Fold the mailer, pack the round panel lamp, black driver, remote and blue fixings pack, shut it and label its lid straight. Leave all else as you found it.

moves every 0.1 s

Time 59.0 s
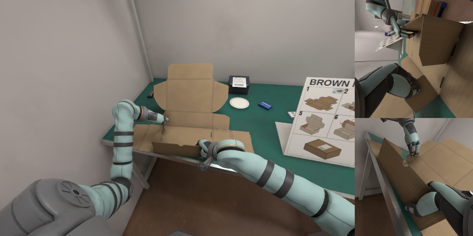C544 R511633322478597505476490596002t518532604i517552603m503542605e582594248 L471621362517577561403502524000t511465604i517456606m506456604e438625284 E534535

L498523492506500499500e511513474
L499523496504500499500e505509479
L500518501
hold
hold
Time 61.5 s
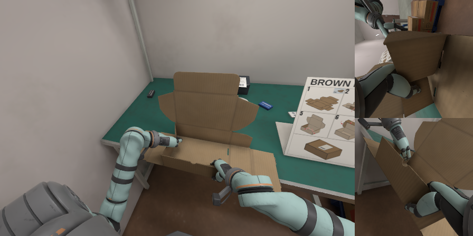C544 R522632298479598507490491599002t518533604i518552603m503543606e596600232 L486626337524567571405502530000t513465604i518456606m506457603e432631257 E534535

Rt500499500i500501500m500501500
R500499500t500499500
R500496500t500499499i500502500m500502499
R500490500t500499499i500502500m500502499
R500481500t499495500i500506501m500507500
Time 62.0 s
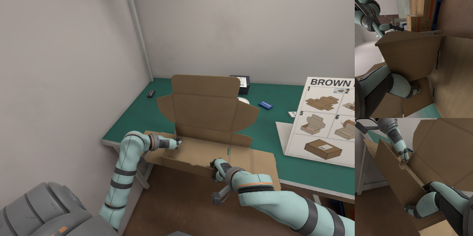C544 R522630298479598507490491599009t518529604i518555604m503546606e596599232 L486627337524563574405502530000t513465604i518456606m506457603e432631254 E534535

R501471499t497490500i500511501m501515499
R504461498t496490500i500511501m500512499
R508457499500501500500t496495501i500510501
R519463503501503502500t498499500m500502500
R531474508503506503500i500501500
